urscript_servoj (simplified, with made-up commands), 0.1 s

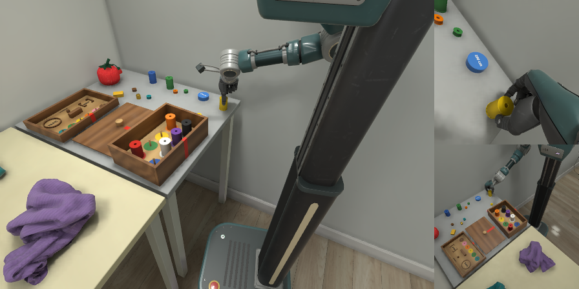R joints -39 18 12 108 -17 -68 90, 198 -416 48, -1 0 -100, 15 -99 0, 19, tips 15 22 124, 15 68 126, 6 43 73, -10 40 65, -21 39 59. Torso joints 902. Base. Camera 86 416 550, 12 -73 -67, -98 -18 3
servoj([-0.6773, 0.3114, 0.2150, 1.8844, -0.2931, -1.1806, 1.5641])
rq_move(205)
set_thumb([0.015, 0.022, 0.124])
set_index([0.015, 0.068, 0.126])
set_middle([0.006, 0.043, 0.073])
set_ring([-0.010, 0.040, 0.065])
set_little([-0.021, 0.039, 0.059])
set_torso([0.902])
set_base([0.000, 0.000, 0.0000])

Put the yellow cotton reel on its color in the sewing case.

rq_move(247)
set_thumb([0.016, 0.038, 0.121])
set_index([0.017, 0.054, 0.121])
set_middle([0.006, 0.043, 0.071])
set_ring([-0.010, 0.040, 0.063])
set_little([-0.021, 0.039, 0.056])
set_base([0.000, 0.000, -0.0004])
